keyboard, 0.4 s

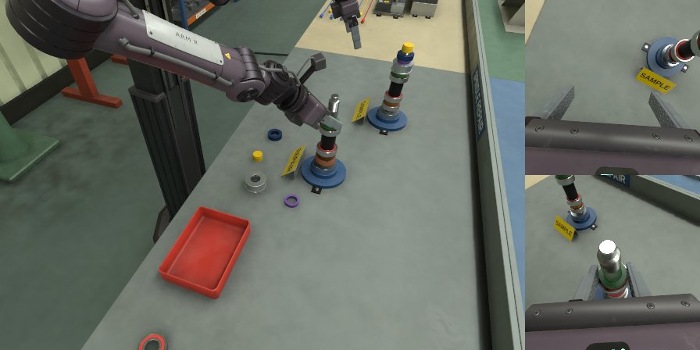R 152 479 657, 70 64 32, 41 0 -91, 40. L 274 456 1054, 34 94 1, 2 0 -100, 110. Base. Camera 1477, -1 71 70, 100 1 0

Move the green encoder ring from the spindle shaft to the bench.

R> r57 x10
